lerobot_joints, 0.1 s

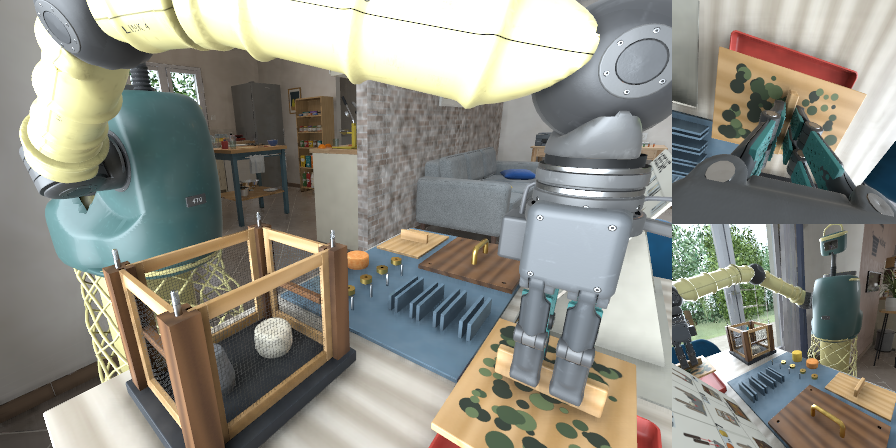R joints 116 13 26 48 -30 -74 21, 1008 -259 125, -1 0 -100, -19 -98 0, 9. Torso joints 489. Base. Camera 970 -546 328, -49 82 -29, 86 50 -3
{"j1.pos": 116.3, "j2.pos": 12.7, "j3.pos": 25.5, "j4.pos": 47.7, "j5.pos": -29.5, "j6.pos": -74.4, "j7.pos": 20.8, "grip.pos": 8, "t1.pos": 489.4, "forward.pos": 0.0, "left.pos": 0.0, "turn_left.pos": 0.0}

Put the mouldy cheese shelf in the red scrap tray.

{"j1.pos": 112.8, "j2.pos": 11.7, "j3.pos": 25.2, "j4.pos": 44.7, "j5.pos": -29.3, "j6.pos": -72.8, "j7.pos": 20.2, "grip.pos": 0, "t1.pos": 489.7, "forward.pos": 0.0, "left.pos": 0.1, "turn_left.pos": 0.0}
